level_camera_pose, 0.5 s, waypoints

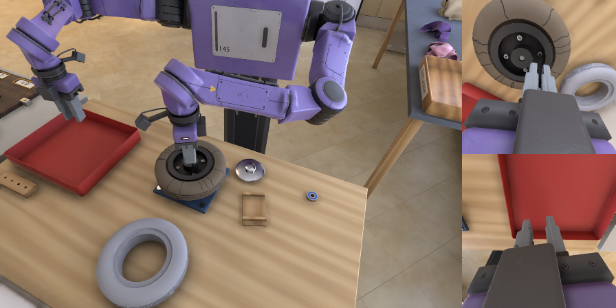R -429 466 573, 0 100 0, -98 0 21, 25. L -95 487 442, 0 100 0, 11 0 -99, 8. Base. Camera 637, 1 73 68, 100 -2 0
R393616393500600500402500521025 L476622360500600500511500401008 B500500500

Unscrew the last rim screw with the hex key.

R393616393500600501402500521025 L476624360500600500511500401000 B500500499
